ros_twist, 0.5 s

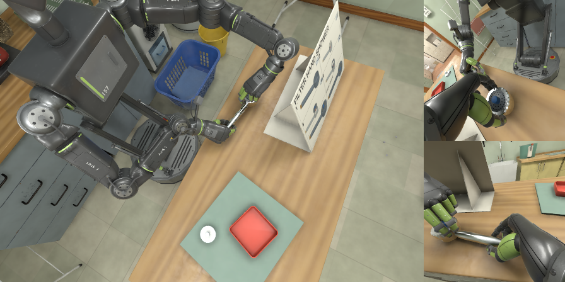R 504 64 16, 20 66 -72, 96 -29 0, 10, tips 16 30 124, 16 64 125, 6 45 63, -10 43 56, -22 42 51. L 544 202 47, 0 0 -100, 59 81 0, 66, tips 15 -4 124, 24 -86 125, 7 -85 126, -10 -40 66, -21 -39 60. Base. Camera 631 -249 783, -21 27 -94, 92 38 -9

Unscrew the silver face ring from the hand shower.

right_twist: {linear: {x: 0.000, y: -0.001, z: 0.000}, angular: {x: 0.00, y: 0.00, z: 0.00}}
right_gripper: {position: 0.000}
right_thumb: {thumb_x: 0.000, thumb_y: 0.000, thumb_z: 0.000}
right_index: {index_x: 0.000, index_y: 0.000, index_z: 0.000}
right_middle: {middle_x: 0.000, middle_y: 0.000, middle_z: 0.000}
right_ring: {ring_x: 0.000, ring_y: 0.000, ring_z: 0.000}
right_little: {little_x: 0.000, little_y: 0.000, little_z: 0.000}
left_twist: {linear: {x: 0.000, y: -0.002, z: 0.000}, angular: {x: 0.00, y: 0.00, z: 0.49}}
left_gripper: {position: 0.047}
left_thumb: {thumb_x: 0.003, thumb_y: -0.067, thumb_z: -0.014}
left_index: {index_x: -0.002, index_y: 0.036, index_z: -0.004}
left_middle: {middle_x: -0.001, middle_y: 0.034, middle_z: -0.008}
left_ring: {ring_x: 0.000, ring_y: 0.000, ring_z: -0.009}
left_little: {little_x: 0.001, little_y: -0.001, little_z: -0.010}
cmd_vel: {linear: {x: 0.000, y: 0.000}, angular: {z: 0.000}}
